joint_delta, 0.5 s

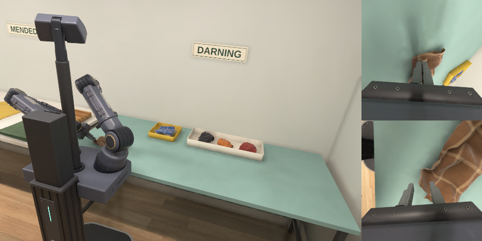R joints -71 70 -46 109 -130 -38 69, 357 30 54, 0 -1 -100, 95 31 0, 36. L joints 72 58 51 124 -108 14 132, 426 226 38, 47 -46 -75, 82 -10 57, 2. Torso joints 558. Base. Camera -830 -722 861, 89 22 -40, 27 -96 8

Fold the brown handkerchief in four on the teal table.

R523526526494524531482500 L500500500500499500500502 B500500500
